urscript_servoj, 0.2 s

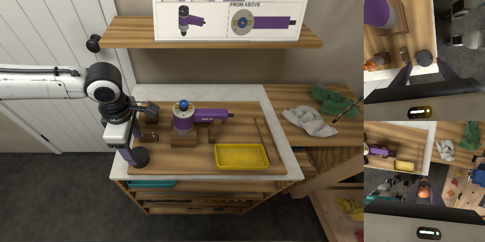R joints 127 64 -96 96 110 -115 -145, 403 -373 391, 0 0 -100, 0 -100 0, 33. L joints 91 40 -104 114 85 -77 -15, 399 147 99, 1 0 -100, -100 0 -1, 82. Torso joints 400. Base. Head 0 52. Camera 145 0 562, 62 0 -79, 0 -100 0
servoj([2.2179, 1.1226, -1.6755, 1.6711, 1.9154, -2.0132, -2.5285]) # right
rq_move(190) # right
servoj([1.5920, 0.6937, -1.8197, 1.9917, 1.4816, -1.3441, -0.2653]) # left
rq_move(91) # left
set_torso([0.400])
set_base([0.000, 0.000, 0.0000])
set_head([0.0016, 0.9075])

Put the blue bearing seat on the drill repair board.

servoj([2.2168, 1.1230, -1.6759, 1.6710, 1.9145, -2.0121, -2.5294]) # right
rq_move(255) # right
servoj([1.6801, 0.6613, -1.7706, 1.9643, 1.6023, -1.4125, -0.2802]) # left
rq_move(171) # left
set_base([0.000, 0.000, 0.0003])
set_head([0.0021, 0.9054])
